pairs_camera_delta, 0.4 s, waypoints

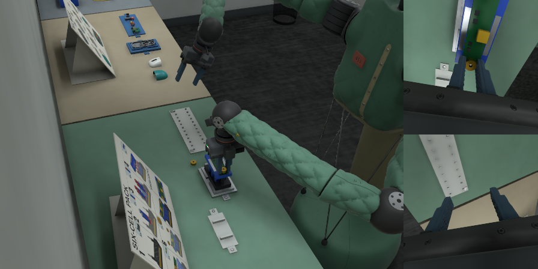R -55 -203 1693, -41 78 47, -85 -14 -51, 64. L 69 107 1445, -2 77 63, 94 -20 27, 18. Base. Camera 1886, 2 -77 -64

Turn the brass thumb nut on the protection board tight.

R: position x=+0 y=+0 z=+0 | L: position x=+1 y=+0 z=+0 rotation rx=-0.4 ry=+27.5 rz=+22.6 grip=-18 | base forward=+0 left=+0 turn_left=+0.0
